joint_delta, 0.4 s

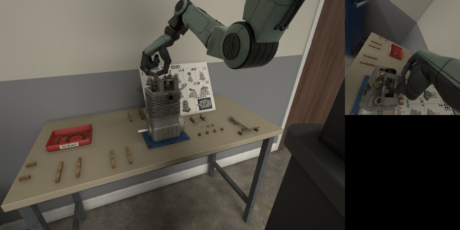R joints -27 20 92 34 -95 -60, 504 348 1037, 0 0 -100, -8 100 0, 1, tips 24 41 129, 25 68 130, 8 54 75, -13 52 68. Torso joints 830. Base. Camera -214 221 1218, 89 7 -45, 8 -100 -1

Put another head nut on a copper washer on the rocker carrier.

R461421612348618801499t500504498i501496499m500500500r500500500 B500500500
